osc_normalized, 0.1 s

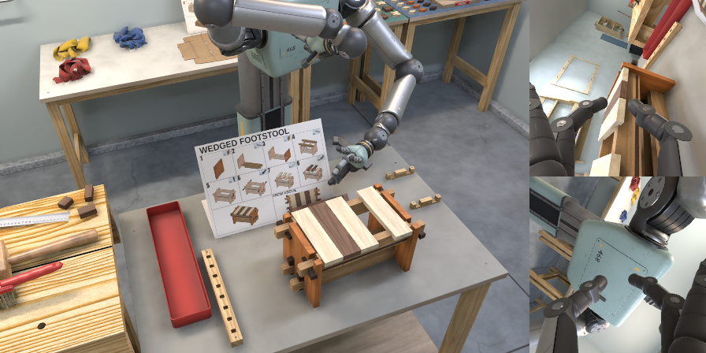R 267 -107 1371, -93 8 -35, -34 -51 79, 27, tips 0 -23 145, 23 101 131, 0 21 146, -23 102 129. L 510 -173 1050, 24 -97 -3, -27 -4 -96, 25, tips 0 22 145, 23 -101 131, 0 -21 147, -23 -101 131. Base. Camera 1312 -945 1995, -64 42 -65, 57 82 -3

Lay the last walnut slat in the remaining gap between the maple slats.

[-0.002, 0.002, 0.000, 0.000, 0.000, 0.000, 0.57, 0.000, 0.000, 0.000, 0.000, 0.000, 0.000, 0.000, 0.000, 0.000, 0.000, 0.000, 0.000, -0.055, 0.130, -0.055, 0.007, 0.023, -0.016, 0.60, 0.000, 0.000, 0.000, 0.000, 0.000, 0.000, 0.000, 0.000, 0.000, 0.000, 0.000, 0.000, 0.000, 0.000, 0.000]
